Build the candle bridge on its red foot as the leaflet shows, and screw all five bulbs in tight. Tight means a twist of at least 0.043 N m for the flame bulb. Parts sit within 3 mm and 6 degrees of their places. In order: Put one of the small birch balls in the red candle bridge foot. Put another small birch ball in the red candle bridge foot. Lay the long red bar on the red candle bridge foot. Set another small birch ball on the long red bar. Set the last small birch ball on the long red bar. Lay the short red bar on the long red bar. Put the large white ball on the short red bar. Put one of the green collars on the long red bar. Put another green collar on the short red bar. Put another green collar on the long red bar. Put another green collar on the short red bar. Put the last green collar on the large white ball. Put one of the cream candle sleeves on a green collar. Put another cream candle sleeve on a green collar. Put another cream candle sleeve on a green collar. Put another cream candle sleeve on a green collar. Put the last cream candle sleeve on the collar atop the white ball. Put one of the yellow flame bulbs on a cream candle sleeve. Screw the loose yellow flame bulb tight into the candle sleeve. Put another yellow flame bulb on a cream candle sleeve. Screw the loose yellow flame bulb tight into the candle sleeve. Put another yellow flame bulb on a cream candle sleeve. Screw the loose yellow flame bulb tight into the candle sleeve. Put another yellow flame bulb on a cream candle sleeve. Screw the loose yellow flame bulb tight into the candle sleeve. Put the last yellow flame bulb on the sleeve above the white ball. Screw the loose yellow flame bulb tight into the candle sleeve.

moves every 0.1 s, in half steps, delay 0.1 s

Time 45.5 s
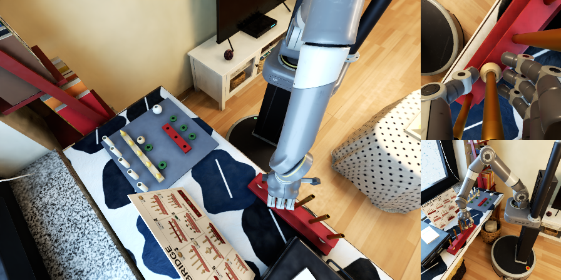C559 R559682300516599497481500402042t500467676i530528677m500532679r470527677e557532357

R498490501500504500500
R493448505501520502500i500502500
R483404511501540504500
R463392520501548502500
R441406530503550501500
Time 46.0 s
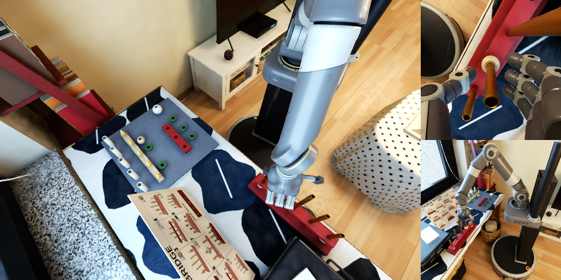C559 R555665302513599493457499410045t500465676i530533678m500533678r470533678e564522369

R415438540504550500500
R400466547503550501500t500501500r500499500
R392492553503550503500i500499500m500499500
R390510553505550502500
R391520551504550500500
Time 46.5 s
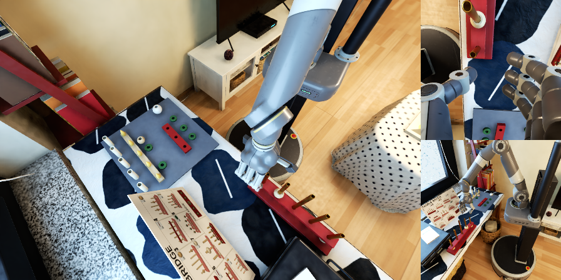C559 R531656313508599491423500436044t500465676i530533678m500533678r470532678e561517378

R391522551503550501500
R392520553503550503500
R393520552503550503500
R393522550503550503500
R391522551503548503500
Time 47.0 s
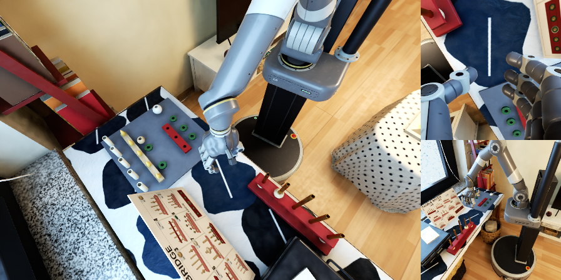C559 R501662327503600491402501480043t500466676i530532678m500533678r470532678e551522375

R391520551503548501500
R393520550503550501500
R393522550503550501500
R393522550504550500500
R391520551504550500500
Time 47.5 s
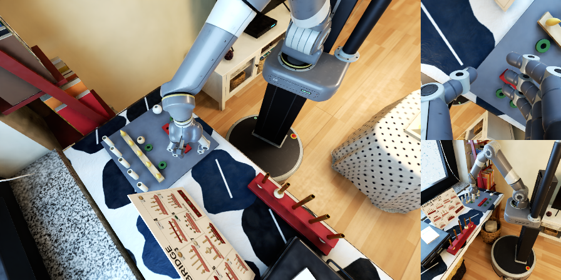C559 R470668341499600494404501528043t500466676i530532678m500533678r470532678e536533371

R393520550503548501500
R393522552503548501500
R392522553502550499500
R391522551502550499500
R393522550502550499500
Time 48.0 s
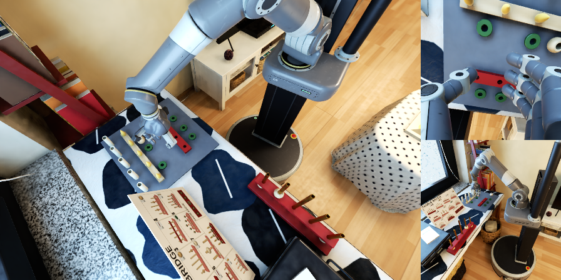C559 R437675357499600498431501573043t500466676i530532678m500532678r470532678e519550368

R393526550501548502500
R396530549501548502500
R413538541500542500500
R435540531500534500500
R463526516500520500500
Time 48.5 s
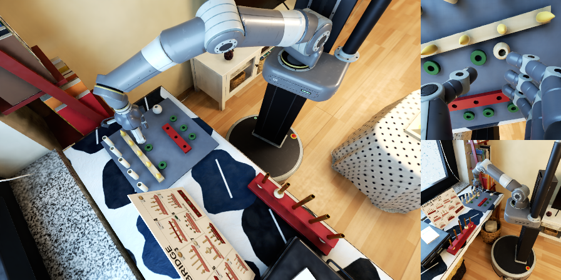C559 R413683368501600500464500593043t500466676i530532678m500532678r470532678e501575374

hold
hold
hold
hold
hold
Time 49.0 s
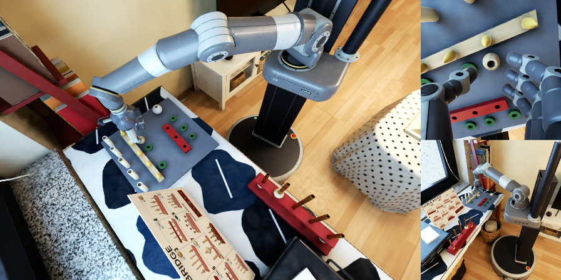C559 R410685370501600500470500595043t500466676i530532678m500532678r470532678e500577375

R499518498501500502500
R497534497
R497540497501500502500
R498534501
R503530501
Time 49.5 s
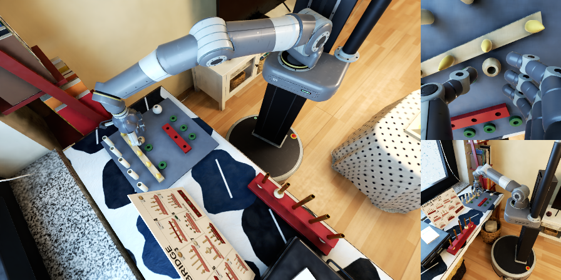C559 R410692369500600500470499595043t500466676i530532678m500532678r470532678e499582374

R500526500t500505500i500496500m500496500r500495500
R500518500t500512500i500489500m500488500r500487500
R500508500t500512500i500489500m500488500
Rt500502500i500499500m500499500r500499500
Rt500503498i500502499m500499498r500502499
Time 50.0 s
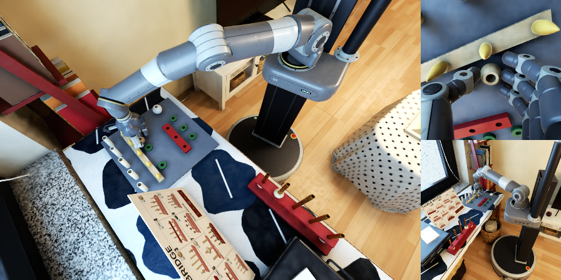C559 R410697369499600500470499595030t500473677i530523678m500527679r470521678e499584374

Rt500505497i500502499m500497498r500501499
hold
R500498500t500506499i500497500m500493499r500497500
R500488500t500505499
R506474498500498500500i500498500
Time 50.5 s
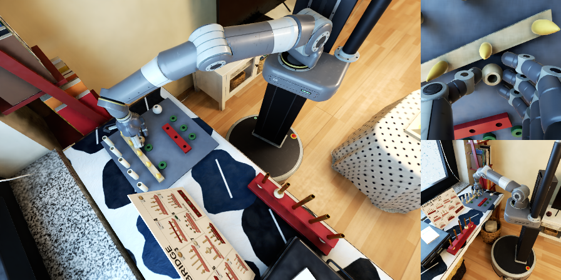C559 R410697369499600500470499595030t500474675i530524677m500528679r470522678e499583374

R535452481500488500500i500499500m500492498r500499499
R567436462500478500500t500505499i500499500m500491498
R590436450500474500500
R601450446501474497500
R603460445501474497500
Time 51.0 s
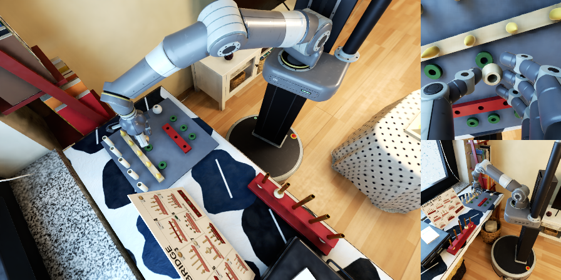C559 R425683361498600499455500589030t500474676i530522677m500528679r470520677e513561367

R603462445502472499500
R605462444502472499500
R606464442501474497500
R605464442501474497500
R605464442501474497500
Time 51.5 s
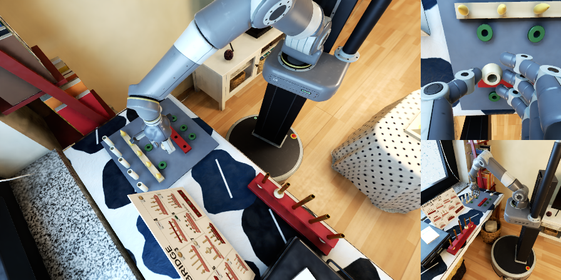C559 R454672345498600499434499575030t500474676i530522677m500528679r470520677e534541362

R605464444501474497500
R603466445501474497500
R603466445501474497500
R603464443501472497500
R603464443502472499500
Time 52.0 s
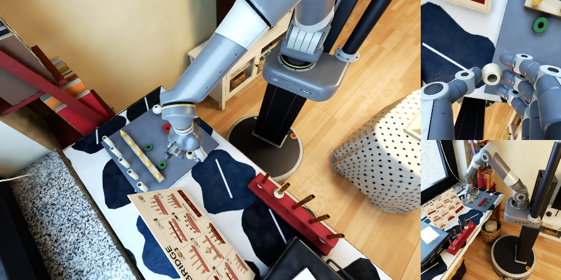C559 R483663330499600500417499556030t500474676i530522677m500528679r470520677e553528364

R603464443502474499500
R605464442501474497500
R603466445501474497500
R603466445501474497500
R603464443499474498500
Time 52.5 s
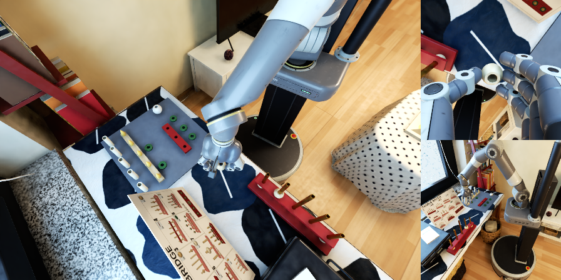C559 R511653315499600500406499533030t500474676i530522677m500528679r470520677e569521368

R603464443500474500500
R603466445502474499500
R603466443502474499500
R601466444499474498500
R601464446499474498500
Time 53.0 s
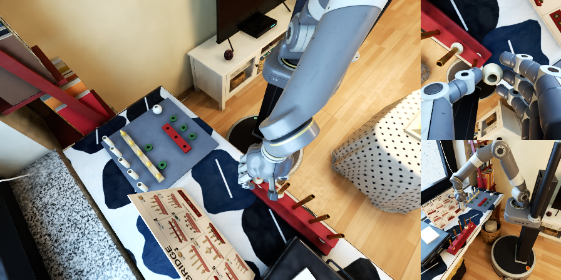C559 R543642297499600500400499505030t500474676i530522677m500528679r470520677e580518371

R603464445500474500500
R603466443500474500500
R605470442501474497500
R605478442501474497500
R600492446500474500500
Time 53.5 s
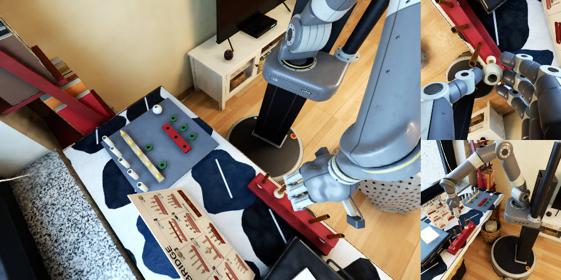C559 R569633283499600500402499483030t500474676i530522677m500528679r470520677e588520368

R582518457500476500500
R557538468499480498500
R526530484
hold
R499500503
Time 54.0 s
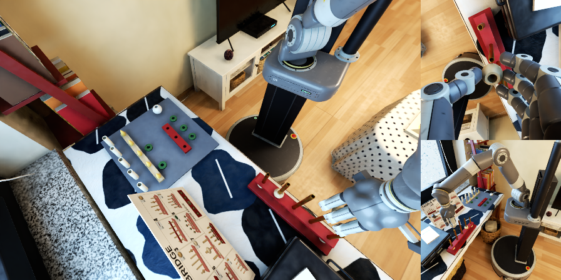C559 R586639275499600501406500467030t500474676i530522677m500528679r470520677e592524362

hold
hold
hold
R498530501
R496558500500498500500
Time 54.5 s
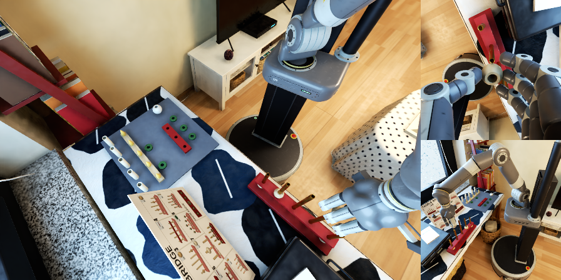C559 R585639275500600500406500467030t500474676i530522677m500528679r470520677e592525361

R495554498
R497534499
R501522502
R500528500
R500552500
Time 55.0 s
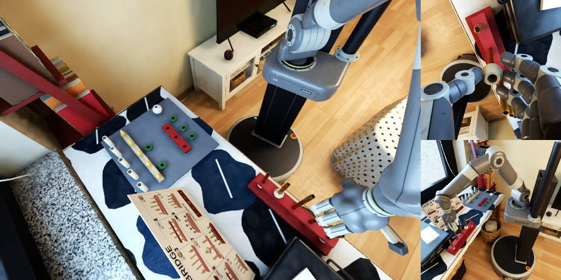C559 R585651274500600500406500466030t500474676i530522677m500528679r470520677e592529356

R500574500
R500584500
R499584498
R498584501
R498580501t500504499m500494498
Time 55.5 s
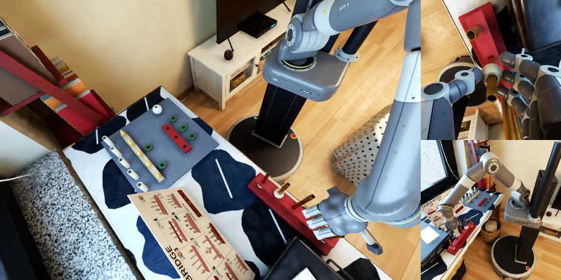C559 R585672274500600501406500466030t500474676i530522677m500527679r470520677e592538346

R500552500t500501499m500498499
R500522500t500499500i500501500m500501500r500501500
Rt500498500i500503500m500502500r500502500
Rt500497500i500504500m500504500r500504500
R499500498t500496500i500505500m500505500r500505500
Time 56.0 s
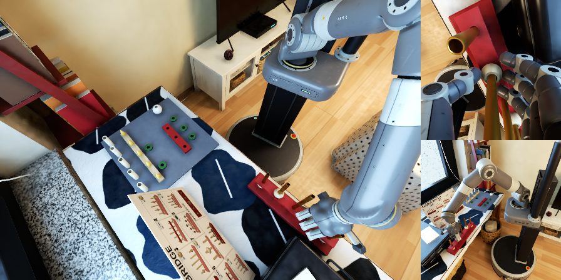C559 R585682274500600500406500466034t500472676i530523677m500529679r470522677e592542343

Rt500493500i500508501m500505500r500509501
Rm500502500r500508501
Ri500505501r500506501
R501492502
R501446502500498500500
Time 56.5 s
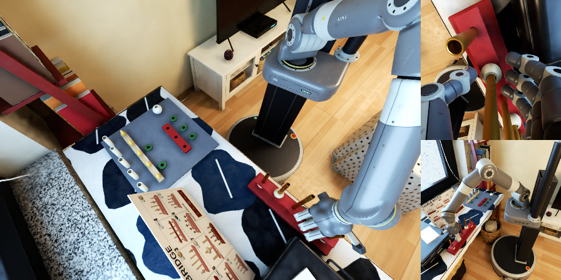C559 R585682274500600500406500466045t500465676i530532678m500534679r470531678e592542343

R500396500498494501500i500501500r500501500
R501374502500494500500r500501500
R499376503502494499500r500501500
R491378505502492499500
R480380514503492501500t500501500m500499499
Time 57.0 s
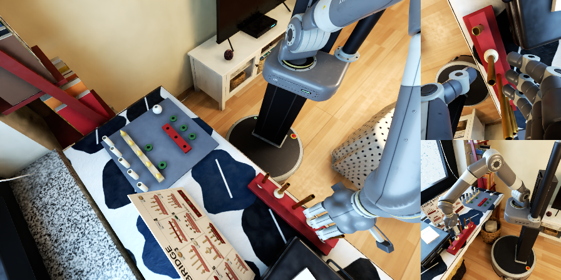C559 R585653275500600499408499461046t500465676i530533678m500534679r470532678e591527358

R456394531501494502500
R434420548502494499500
R414460562502494499500
R402496568503492501500
R402524570503492501500
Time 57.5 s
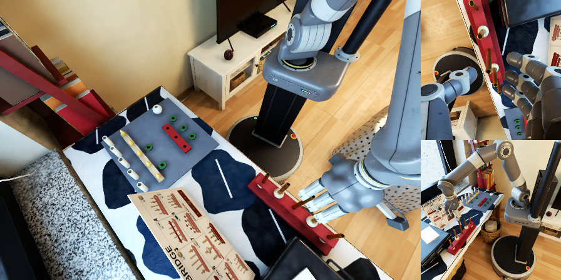C559 R568633286499600499411499455044t500465676i530533678m500533678r470533678e583516374

R403538568502494499500
R403542568500494500500
R404542569500494500500
R406542569501494502500
R405544567501494502500
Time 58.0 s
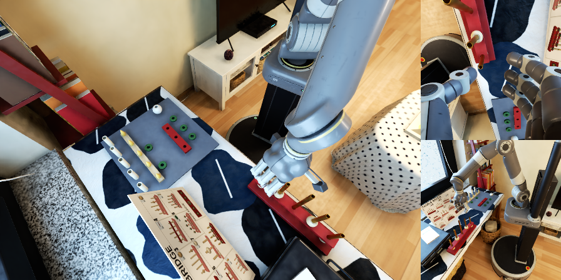C559 R541643305500600499414499449044t500465676i530533678m500533678r470533678e574515378

R403544568501494502500
R403542568500494500500
R406542569500494500500
R406544569501494502500e458516490
R405544567501492502500
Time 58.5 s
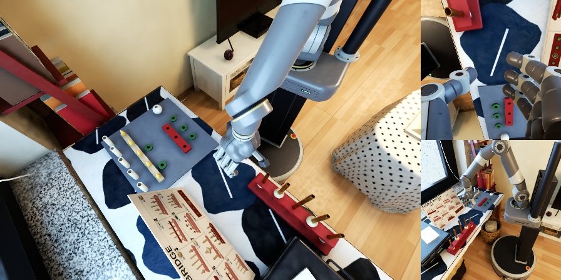C559 R515655324500600499417499444044t500465676i530533678m500533678r470533678e562518376

R405542567501492502500
R403542568499494503500
R405542567498494501500
R407544566500494500500
R405544567501494502500
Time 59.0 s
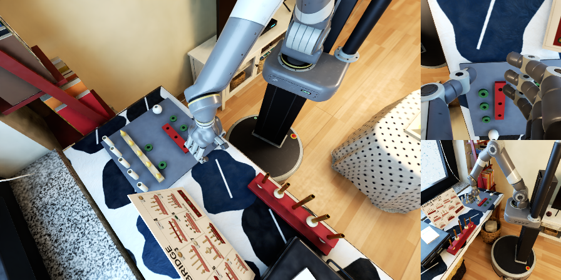C559 R488668343500600499421499438044t500465676i530533678m500533678r470533678e543526376

R405548567499494503500
R411550565499494503500
R426554553501494502500
R446552539
R473532519499498503500
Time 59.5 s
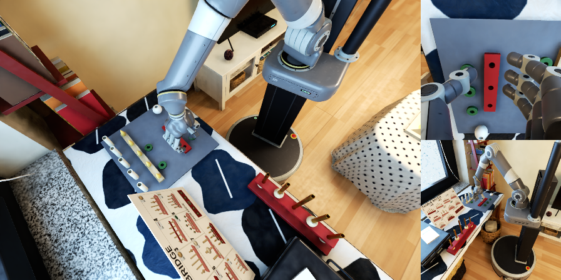C559 R463683360499600500425499434044t500465676i530533678m500533678r470533678e524538379

hold
hold
R502498499500500500500
hold
hold
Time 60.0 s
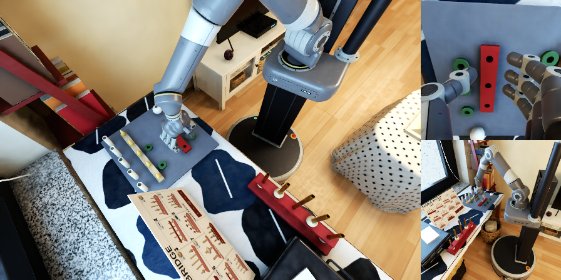C559 R462684361499600499426498433044t500465676i530533678m500533678r470533678e523538379

R503518501
R503536503
R501548504500502500500
R501548502
R500540500
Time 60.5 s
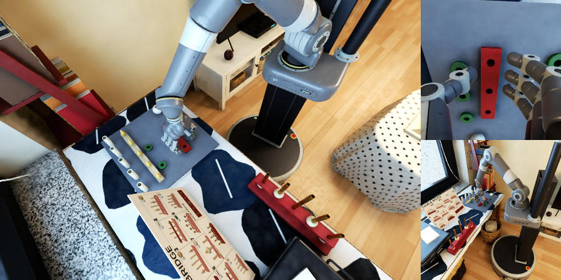C559 R463693361499600499425499434044t500465676i530533678m500533678r470533678e518544378

R500530500t500505500i500495500m500497500r500496500
R500518500t500506500m500490500r500490500
Ri500495500r500495500
R500506500t500505500i500495500m500496500r500495500
Rt500501500i500495500m500502500r500501500
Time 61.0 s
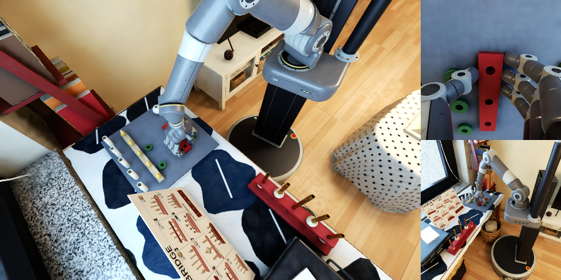C559 R463698361499600499425499434035t500468676i530528678m500526678r470527678e516546377

Rt500506498i500498499m500497499r500497499
Rt500517494i500493497m500490497r500491497
R500504500t500527490i500488496m500484496r500485496
R499492498t500529488i500486495m500484495r500485495
R505478496t500528489i500487496
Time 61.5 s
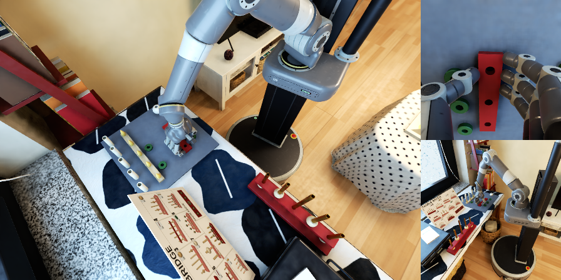C559 R463697361499600499425499434032t500471675i530526678m500526678r470526678e516546377

R527452481
R551432464r500485495
R567432452501498502500
R576442446
R579450443
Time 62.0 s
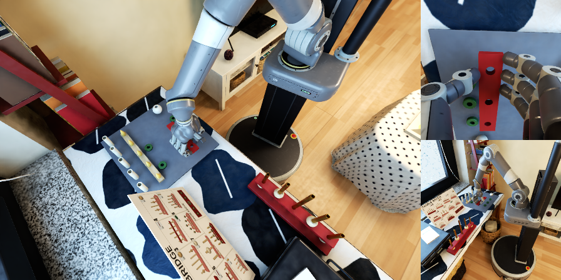C559 R477682351498600498426497433032t500471675i530526677m500526678r470526678e532533375

R579454443
R583454442502498499500
R583456442
R580456441
R580456441499498498500
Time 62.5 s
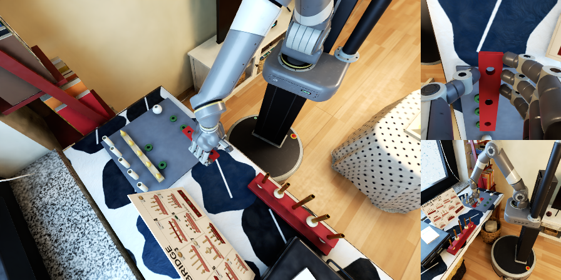C559 R499669335497600499426497433032t500471675i530526677m500526678r470526678e551523373

R581456442
R581456442
R581456442
R580458441500498500500
R581458442
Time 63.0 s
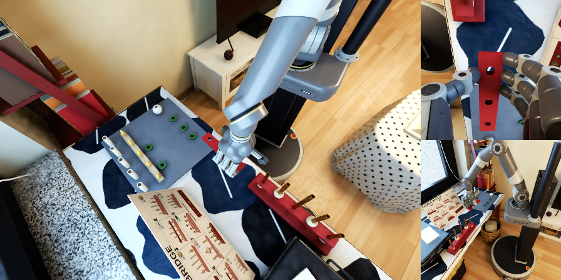C559 R522657319497600498427497432032t500471675i530526677m500526678r470526678e567518375

R581456442
R581456442
R580456441500498500500
R581456442
R581456442e537500495
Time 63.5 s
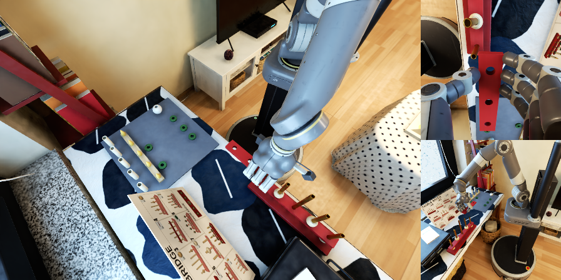C559 R545645303497600498428497431032t500471675i530526677m500526678r470526678e577516377

R581456442
R582458440501498502500
R580460441
R583462442
R585470441
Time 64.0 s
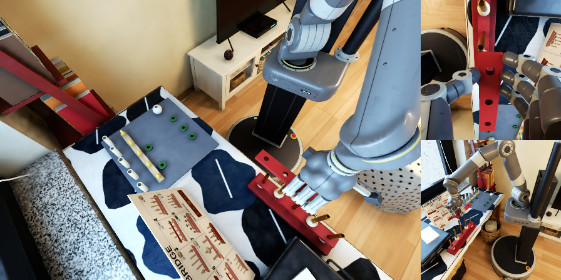C559 R568633287496600499428496431032t500471675i530526677m500526678r470526678e585517373

R583482442
R567510452500498500500
R545530466
R522526484
hold
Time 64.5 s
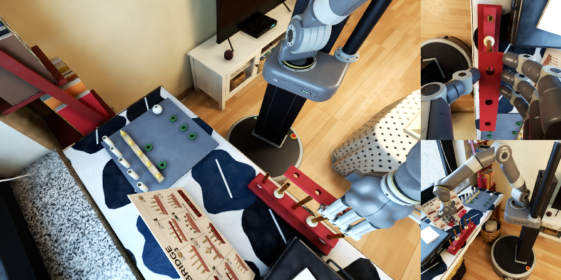C559 R584636276496600499429497430032t500471675i530526677m500526678r470526678e591522365

hold
hold
R496512500499500498500
R496524500499500496500
R496524501
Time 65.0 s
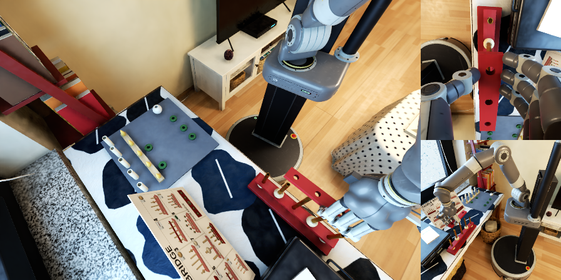C559 R583638276497600498429497430032t500471675i530526677m500526678r470526678e590523364

R498518501
R501516502
R500522500
R500540500
R500556500
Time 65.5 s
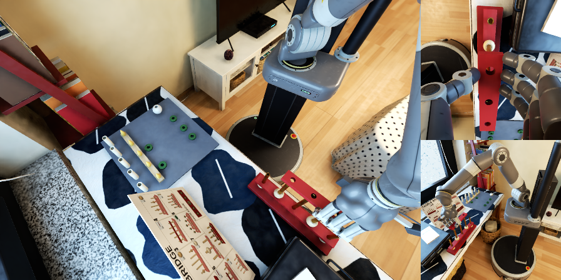C559 R583646276498600498429497430032t500471675i530526678m500526678r470526678e590525361

R500548500
R498538501
R498556501500500500500
R500586500
R501600497
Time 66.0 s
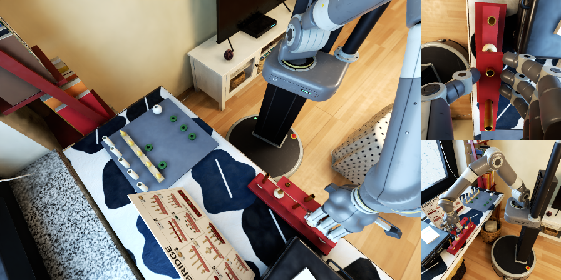C559 R583666276498600499429498430032t500471675i530526678m500526678r470526678e590532353

R500592500t500521493i500490497m500488496r500488496
R498558501t500507498i500496499m500496499r500496499
R500526500t500499500i500501500m500501500r500501500
Rt500498500i500502500m500502500r500502500
Rt500498500i500504500m500503500r500503500
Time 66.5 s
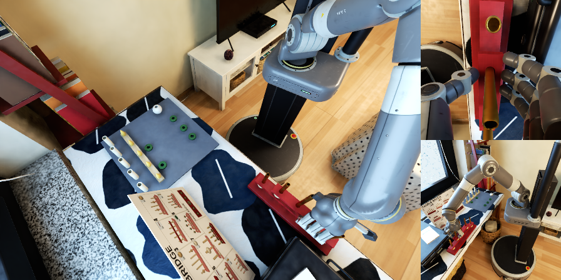C559 R583677276498600499429497430036t500468675i530528678m500528678r470528678e591538347

Rt500497500i500504500m500504500r500504500
Rt500495500i500505500m500506500r500505500
Ri500504500
R497492503t500496500i500504500m500505500r500505500
R491450510t500494500i500508500m500507500r500508500
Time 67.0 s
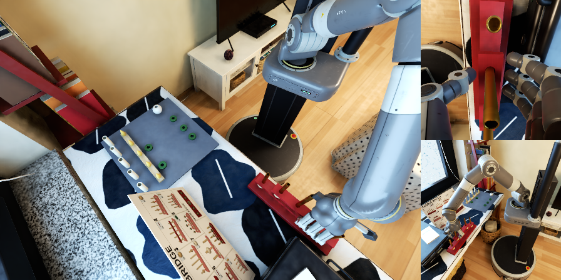C559 R583676276498600499429497430047t500463676i530533678m500534678r470533678e590538347

R479406523
R458402548
R438428568502502499500
R425460579
R419484587
